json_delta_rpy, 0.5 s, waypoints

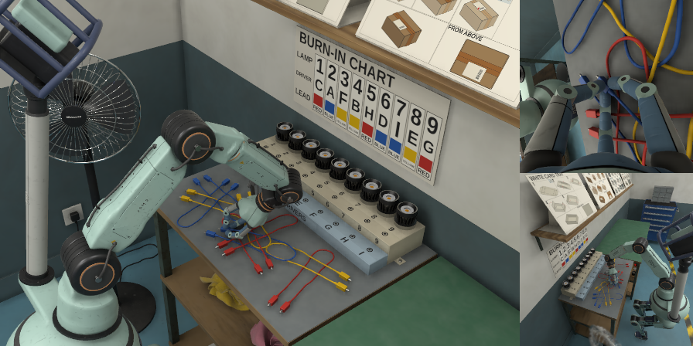R 394 53 16, -40 54 -74, 44 -59 -67, 9, tips 0 -11 146, 14 3 146, -12 5 146. Base. Camera -354 -1086 1161, 49 65 -57, 80 -60 0

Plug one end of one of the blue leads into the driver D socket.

{"arm": {"position": {"x": -1.0, "y": 0.7, "z": -1.8}, "rotation": {"roll": -0.1, "pitch": 0.1, "yaw": 0.1}, "grip": 0.18, "thumb": {"thumb_x": 0.0, "thumb_y": -8.8, "thumb_z": 0.8}, "index": {"index_x": 3.9, "index_y": 10.1, "index_z": 1.5}, "middle": {"middle_x": -6.0, "middle_y": 7.4, "middle_z": 1.0}}, "base": {"forward": 0.1, "left": 0.0, "turn_left": 0.0}}
